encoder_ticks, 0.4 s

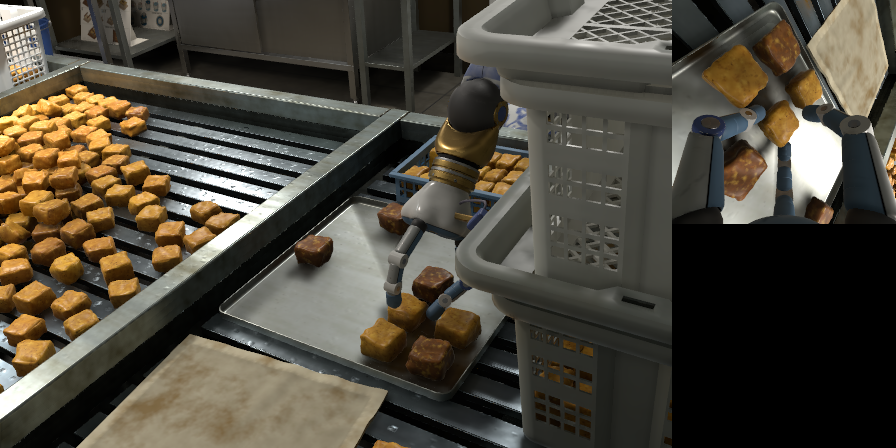R joints -20 45 -21 87 22 12 56, 747 37 35, 64 -7 -77, 29 -90 32, 50, tips 0 -33 147, 28 16 146, -29 18 147. Torso joints 388. Base. Camera 1372 419 590, -68 -52 -51, -56 82 -10
1822,2561,1810,3033,2301,2183,2684,50,0,-33,147,28,16,146,-29,18,147,388,0,0,2048

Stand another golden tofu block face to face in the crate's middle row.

1902,2468,1901,3067,2280,2207,2579,47,0,-31,147,28,16,146,-28,16,147,388,0,0,2048
